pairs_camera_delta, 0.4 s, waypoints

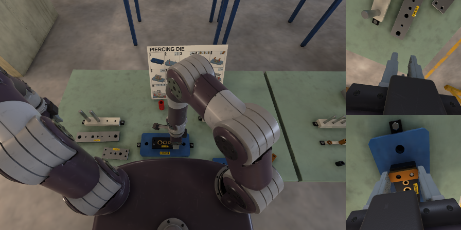R 15 127 834, 0 48 88, -1 88 -48, 56. L -484 36 719, 0 49 87, 31 83 -47, 23. Base. Head -1 61. Camera 1722, 0 -48 -88

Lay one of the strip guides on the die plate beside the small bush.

R: position x=+1 y=+3 z=+5 rotation rx=-0.1 ry=+0.1 rz=-0.1 grip=-10 | L: position x=+0 y=+0 z=+0 | base forward=+0 left=+0 turn_left=+0.0 | head pan=-0.1 tilt=+0.0
